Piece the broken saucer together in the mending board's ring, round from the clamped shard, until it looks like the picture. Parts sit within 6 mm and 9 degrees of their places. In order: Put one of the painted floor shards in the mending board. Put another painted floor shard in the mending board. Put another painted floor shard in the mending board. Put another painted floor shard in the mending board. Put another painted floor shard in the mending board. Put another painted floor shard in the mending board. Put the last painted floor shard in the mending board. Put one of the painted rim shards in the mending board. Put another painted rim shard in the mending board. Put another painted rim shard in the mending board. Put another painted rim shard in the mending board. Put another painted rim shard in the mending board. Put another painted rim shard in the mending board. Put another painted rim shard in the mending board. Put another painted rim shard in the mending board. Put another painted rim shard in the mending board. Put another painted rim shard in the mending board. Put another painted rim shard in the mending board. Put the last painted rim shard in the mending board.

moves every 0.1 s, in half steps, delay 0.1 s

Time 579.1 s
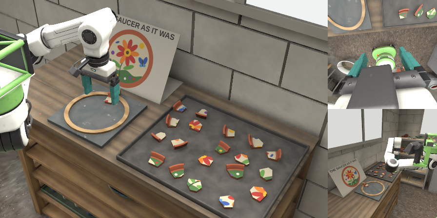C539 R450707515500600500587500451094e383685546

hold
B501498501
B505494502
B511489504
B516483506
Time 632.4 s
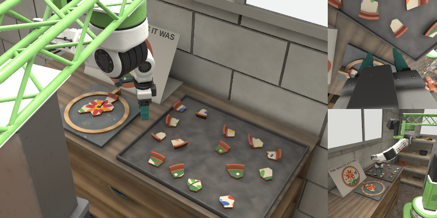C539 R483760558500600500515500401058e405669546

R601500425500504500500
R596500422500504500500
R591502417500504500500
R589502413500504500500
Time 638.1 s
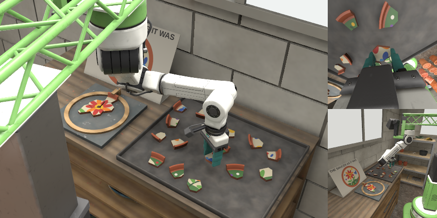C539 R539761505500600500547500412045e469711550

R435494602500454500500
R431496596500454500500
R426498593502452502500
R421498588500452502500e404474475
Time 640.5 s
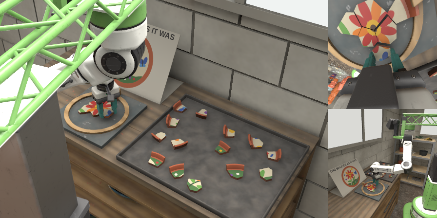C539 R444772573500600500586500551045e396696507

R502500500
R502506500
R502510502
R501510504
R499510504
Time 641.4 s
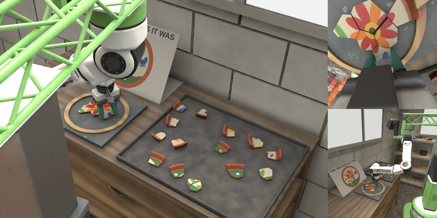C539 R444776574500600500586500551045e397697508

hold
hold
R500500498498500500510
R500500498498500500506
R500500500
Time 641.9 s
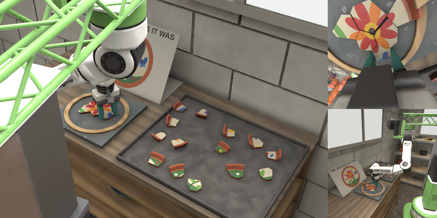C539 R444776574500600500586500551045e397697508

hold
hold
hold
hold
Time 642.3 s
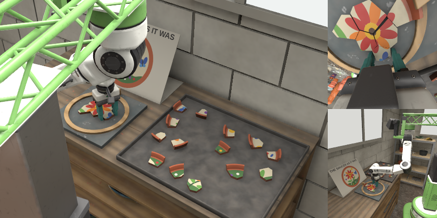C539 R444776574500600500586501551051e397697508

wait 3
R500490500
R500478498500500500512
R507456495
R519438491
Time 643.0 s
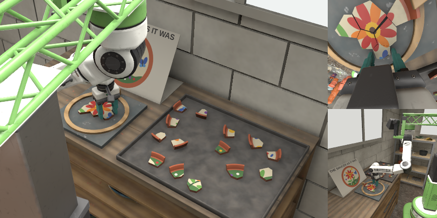C539 R444773574500600499586501551051e397696508

R545442478500498500500
R576458463500496498500
R598474452500496500500e519520520
R607486445500496500500e530528528
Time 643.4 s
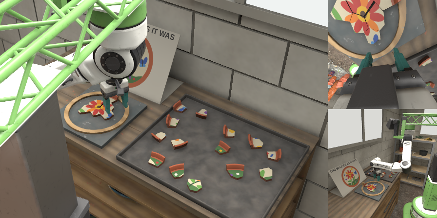C539 R456762568500600500585500553063e396695509

R613492442500496500500
R615494442500496500500
R613496444500496500500
R613496442498496500500
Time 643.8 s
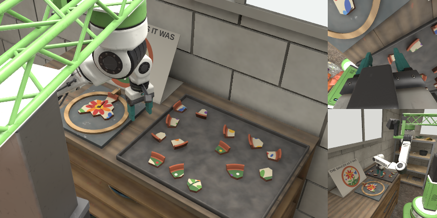C539 R480760555500600500583500556063e405703516

R615496442498496500500e575544548
R615498444500496500500e575514578
R613500444500496500500e581500590
R611500442500496500500e596502584
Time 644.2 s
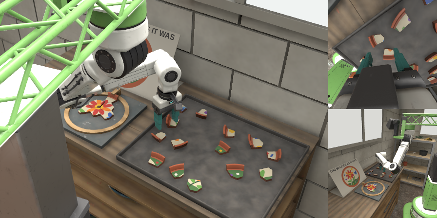C539 R505760543499600500581500558063e421711528

R613500442500494498500e609506574
R613500444e618500566
R613502444500496498500e627510541
R615504444500496498500e628526508
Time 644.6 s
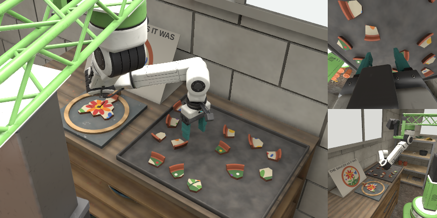C539 R529760531500600500579500561063e445712544

R615504442500496498500e628532488
R613504442500496500500e625524481
R613506444502494498500e622514477
R613508444e620504475
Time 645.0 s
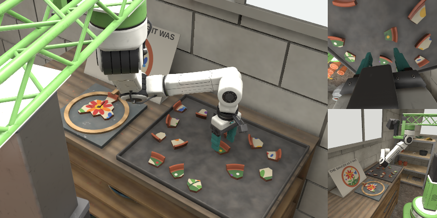C539 R554761518499600499577501564063e473717544

R616508446500496498500e619494473
R614510446500496498500e615486470
R606512449502496498500e605480469
R593514457502496498500e591480469
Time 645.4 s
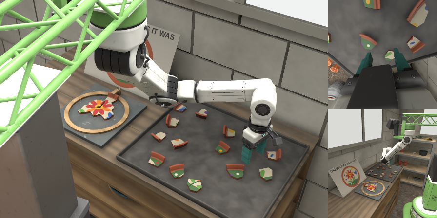C539 R578763506499600500575501566063e499716538

R567524471
R539536487
R518532498e503510479
R506522501e494512487
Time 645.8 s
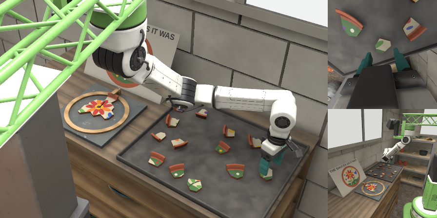C539 R590769500499600500574500567063e513713532

Re494506497
hold
hold
R500500500
R500502500
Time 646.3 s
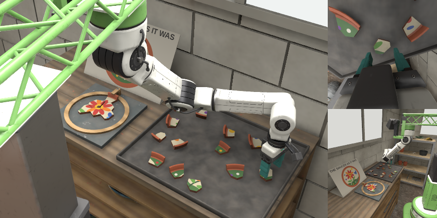C539 R590771500500600500574500567063e513715530

R500510500
R500520500498498500500
R500524500
R500522500
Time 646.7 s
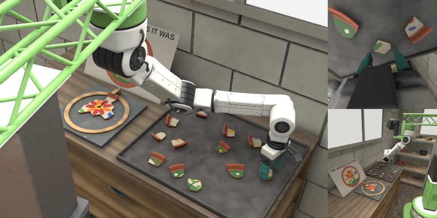C539 R590774500500600499573501568063e513715530

R500516500
R500514500
R500512500
R500510500
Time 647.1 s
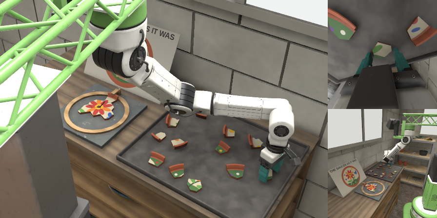C539 R590778500500600499573501568063e512716528

hold
hold
R498498500500500500460
R498500500500500500460
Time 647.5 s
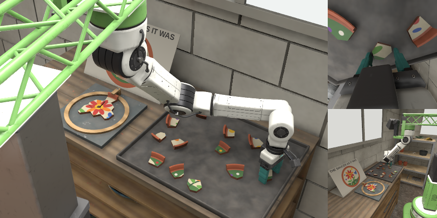C539 R590779500500600499573500568063e512717528

R500500500500500500460
hold
R500498500500500500460
R500500500500500500460
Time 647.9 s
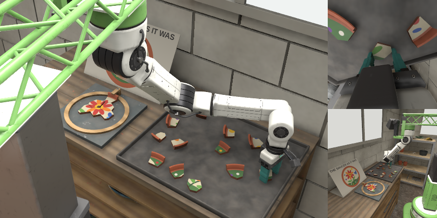C539 R590779500500600499573500568051e512717528

R500500500500500500490
R500500500500500500490
R500500500500500500490
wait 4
R500490500
R498478500
R496454503e500488516
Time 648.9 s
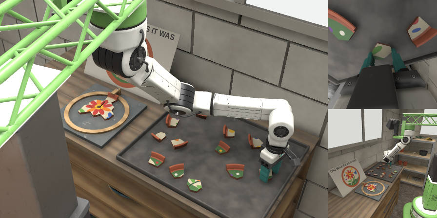C539 R590778500500600499573501568051e512717528

R489436506500504500500e497486525
R467436521500508500500e474492532
R440448537500514500500e446502536
R416466550500520500500e421510539
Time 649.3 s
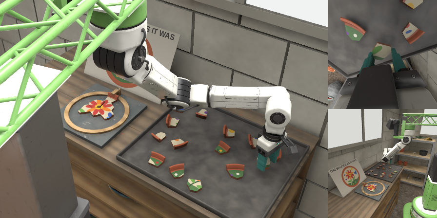C539 R585766503501600500576500565051e509715533

R399482556500522502500e400514538
R389490562500524502500e390508537
R387492562500526502500e388482554
R387496560500526502500e387466556
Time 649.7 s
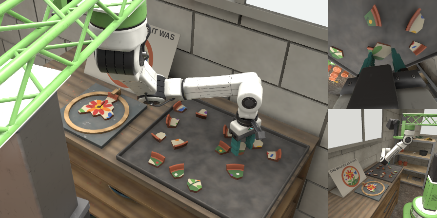C539 R564761515501600500586499551051e489717541

R385496558501526504500e383466542
R385496556500524502500e379466529
R384496554498524502500e376460523
R382498553498526502500e375452515
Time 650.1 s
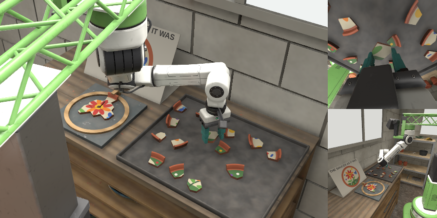C539 R539761528501600500594499534051e463710550

R384498552500526502500e374444507
R384498550500526502500e375436499
R382500549498524502500e376442479
R381502545498524500500e378444462
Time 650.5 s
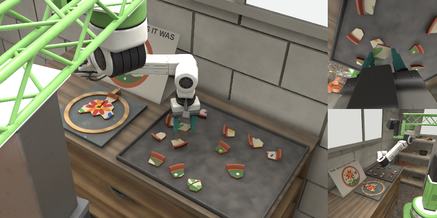C539 R518760538500600500598500517051e436698552

R383502542500526500500e385434459
R383502542500526500500e398424460
R381502543500524500500e407422454
R380502539500524502500e414424449
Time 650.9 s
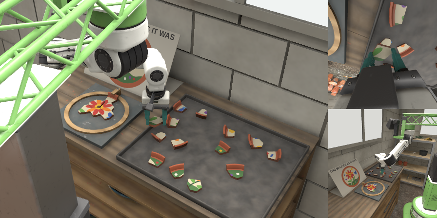C539 R489761548501600500600499496051e411684544

R380504537500524502500e426428446
R380506537500524500500e438432444
R380506535500526500500e446434445
R377506531500526500500e454440444
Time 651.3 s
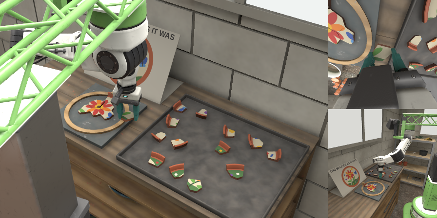C539 R463762556500600500598500478051e394669532

R381508531500524500500e465450450
R393512527500522500500
R412518520500518500500
R443530512500512500500
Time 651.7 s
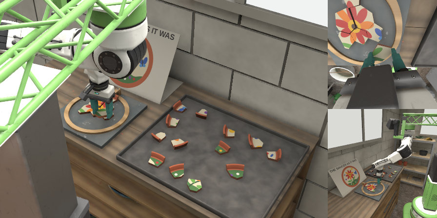C539 R438764563500600500592500462051e386658521

R473540506
R492534501500502502500
R498522500
hold
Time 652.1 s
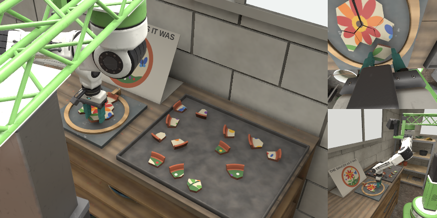C539 R433772564500600499591500458051e386661519

R502502500
hold
hold
hold
R500496502
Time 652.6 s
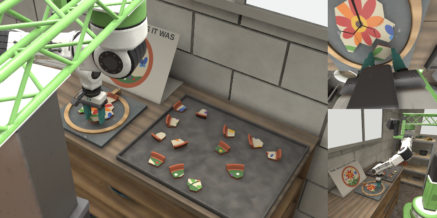C539 R433772564500600500591500458051e386662519

R501494506
R503492506
R503494506
R501502504
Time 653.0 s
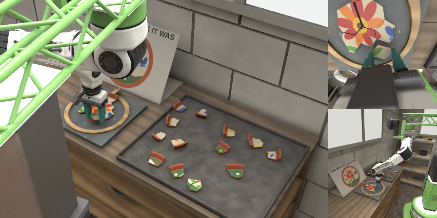C539 R433771565500600499591500458051e386662519

R500508502
R500510502
R501510504502500500500
R501510504
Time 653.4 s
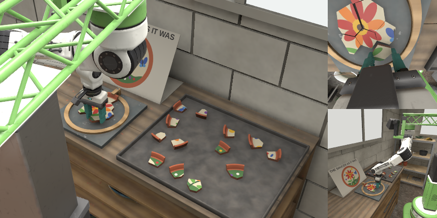C539 R433773566500600500591500458051e387663520

R501508504
R500506502
R500504500
R500502500
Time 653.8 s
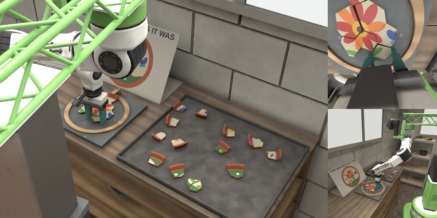C539 R433775566500600500591500458051e387665520

hold
hold
R500500500500500500510
R500500500500500500506
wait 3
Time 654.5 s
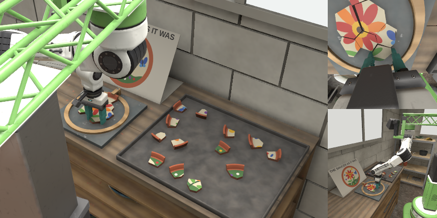C539 R433775566500600500591500458052e387665520

hold
hold
hold
R500490500
R502478500500502500503e497478505
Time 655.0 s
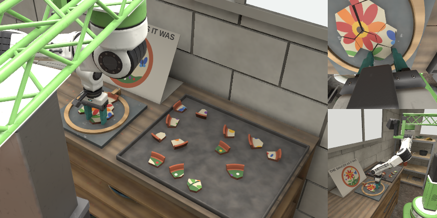C539 R433775566500600500591500458057e387665520

R510456499500504500500
R524442499500510500500
R556446496500524500500e504480518
R590462494498540500500e517506536
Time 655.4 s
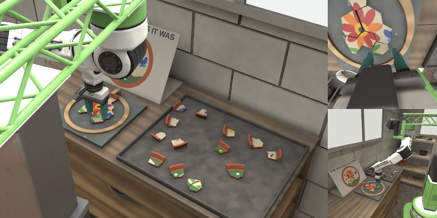C539 R436767566500600501589500455057e387659521

R613478488498552500500
R623488481500560500500
R625492471500564500500
R620494465500564500500
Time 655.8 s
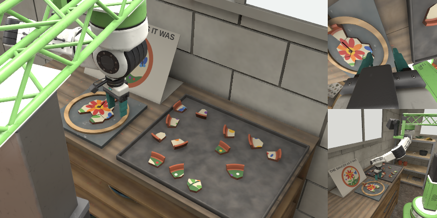C539 R458761564500600500567500426060e393661534

R613494458500562500500
R606496451500562498500e582510580
R601498444500562498500e587512575
R594500436500562500500
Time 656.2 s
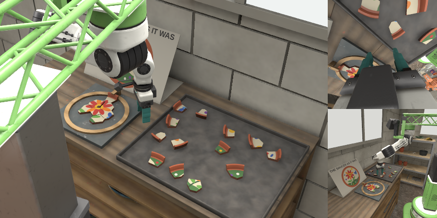C539 R483760555500600500525500403060e409664552

R587500429500562500500
R582502422500564500500
R577504415500564500500
R572504407500562500500
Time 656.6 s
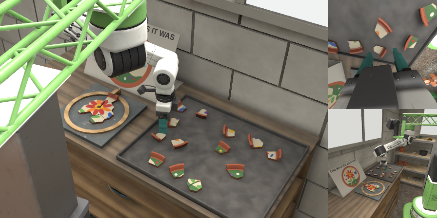C539 R502760540500600500478500402060e430669565

R563504400500562500500
R558508393500562500500
R553510386500562500500
R546510381500562500500
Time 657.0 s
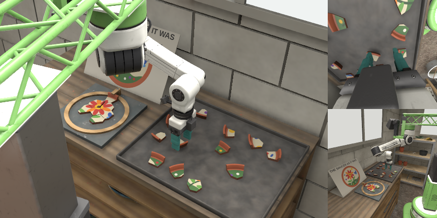C539 R516762518500600500436500423060e458677571

R536512384498558500500
R528516395498548500500
R518528425500534500500
R508536454500520500500
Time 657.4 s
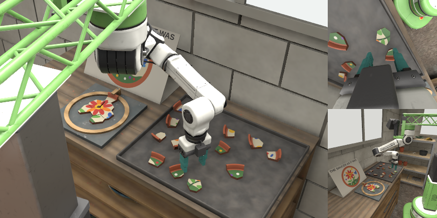C539 R525765494500600500410500456060e487688566

R503532481
R501520496500502498500
R500510500
hold
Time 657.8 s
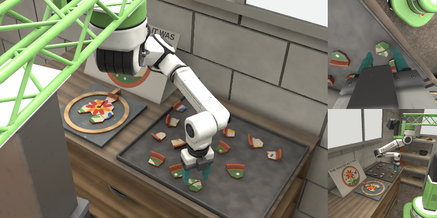C539 R526771488500600500406500465060e493693561

hold
hold
R500510500
R500520500500502500500
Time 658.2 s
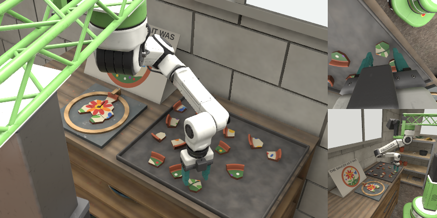C539 R526772488500600500406500465060e492693561

R500522500
R500520500
R500518500
R500514500
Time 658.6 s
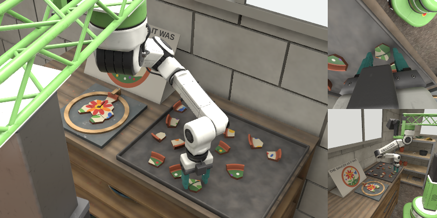C539 R526777488500600500406500466060e492694561

R500510498
R500508498
R500506500
hold
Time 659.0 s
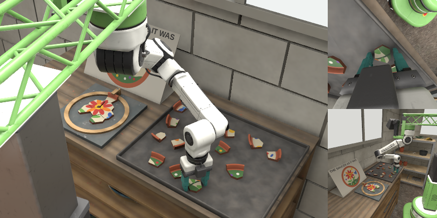C539 R526779488500600500406500466060e492696560

hold
R500498500500500500460
R500498500500500500460
R500500500500500500460
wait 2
R500498500500500500460
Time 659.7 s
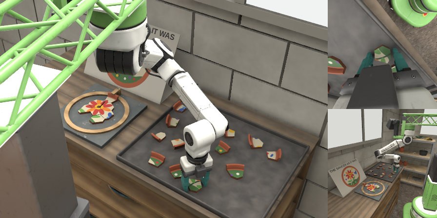C539 R526779488500600500406500466059e492696560

R500498500500500500460
R500500500500500500490
R500500500500500500490
R500500498500500500490
Re506496501
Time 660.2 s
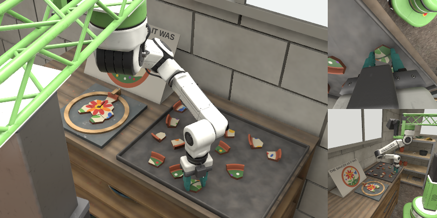C539 R526779488500600500406500466046e492696560

hold
hold
hold
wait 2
Re485510496
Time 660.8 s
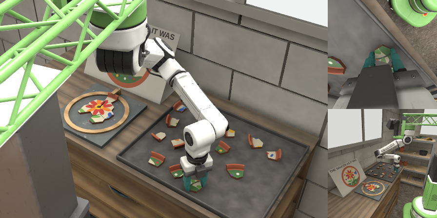C539 R526779488500600500406500466046e493695560

Re458530490
Re439544482
Re436548477
Re437548470
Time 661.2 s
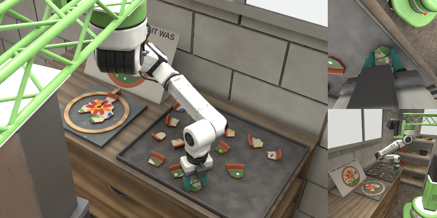C539 R526779488500600500406500466046e485700558

Re439546466
Re442544462
Re446542459
Re448540457
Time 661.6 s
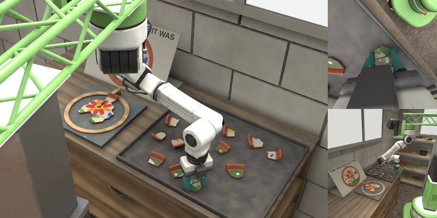C539 R526779488500600500406500466046e472710551

Re451538452
Re455536450
Re459534449
Re463532449
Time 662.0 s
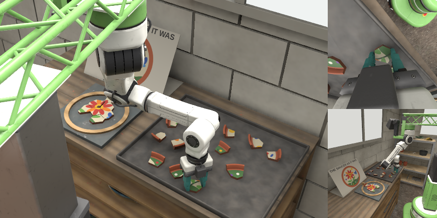C539 R526779488500600500406500466046e461719541

R498492500e475520463
R500482500e490508483
R499462504
R495442511
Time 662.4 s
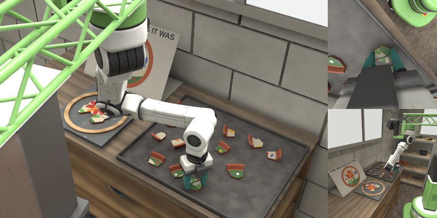C539 R526777488501600500406501466046e455723533

R489436534500496502500e494478531
R479442566500494502500e472464542
R465458594500494500500e438450545
R453476612500492500500e411438541
